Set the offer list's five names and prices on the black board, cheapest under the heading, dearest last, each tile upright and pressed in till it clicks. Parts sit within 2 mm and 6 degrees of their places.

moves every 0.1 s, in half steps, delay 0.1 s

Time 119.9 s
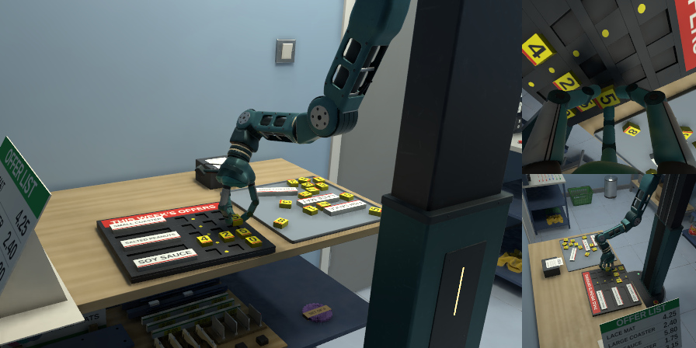C519 R492638565501600500551499586027t500477652i518510651m480511652e545561534

R500508500i499497499m507491496
Ri499497499m507491496
Ri499497499m507491496
R500500500i499497499m507491496
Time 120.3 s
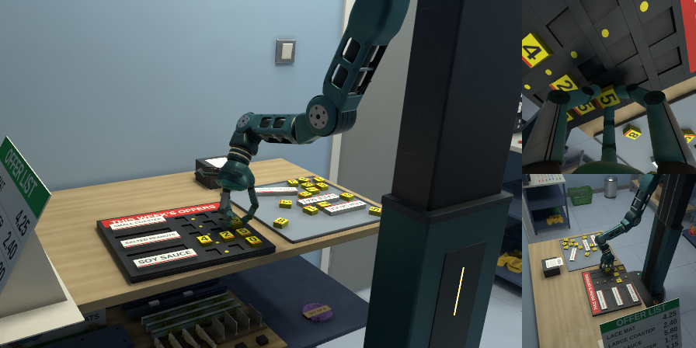C519 R492639565500600500551500586027t500477652i518510651m480511652e545561535

Ri500497499m507491496
Ri500497499m507491496
Ri500497499m507491496
R499502502497496501500i500497500m507491496
R499504504496490500500i500497500m507491496
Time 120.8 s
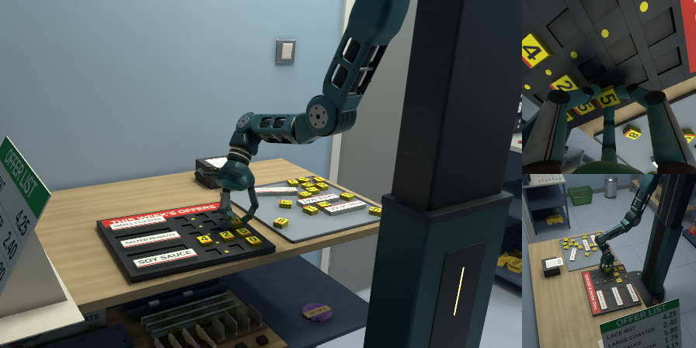C519 R492640565500600500551500586028t500477652i518510651m480511652e544561535

R499504504496488500500i500497500m507491496
R499504504i500497499m507491496
R500506500i500497499m507491496
R500506500i500497499m507491496
